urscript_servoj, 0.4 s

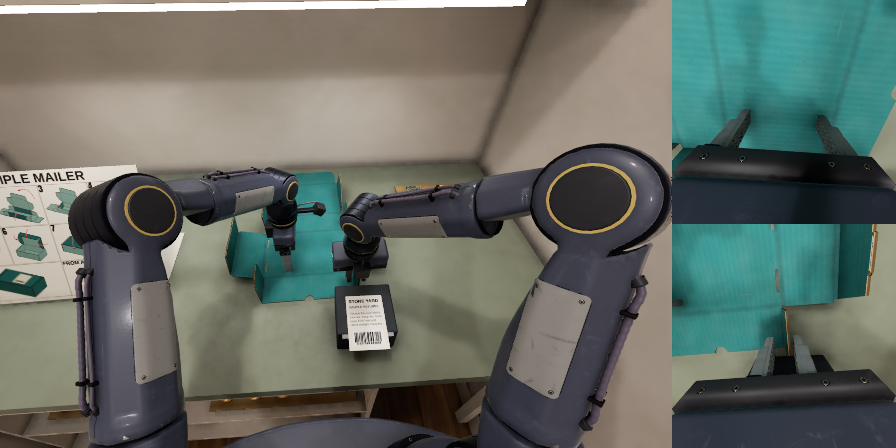R joints -11 34 15 107 -41 49 50, 450 -80 914, 14 0 -99, 2 -100 0, 24. L joints -10 54 8 74 -30 62 -58, 563 83 875, 0 0 -100, -100 -1 0, 88. Torso joints 491. Base. Head -4 46. Camera 51 -6 1506, 69 -5 -72, -7 -100 0
servoj([-0.1871, 0.5897, 0.2588, 1.8598, -0.7164, 0.8519, 0.8803]) # right
rq_move(200) # right
servoj([-0.1716, 0.9352, 0.1425, 1.2930, -0.5207, 1.0767, -1.0081]) # left
rq_move(51) # left
set_torso([0.491])
set_base([0.000, 0.000, 0.0000])
set_head([-0.0682, 0.8033])

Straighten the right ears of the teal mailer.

servoj([-0.1861, 0.5881, 0.2606, 1.8567, -0.7129, 0.8568, 0.8763]) # right
rq_move(204) # right
servoj([-0.1672, 0.9513, 0.1367, 1.2985, -0.5247, 1.0553, -1.0019]) # left
rq_move(50) # left
set_torso([0.489])
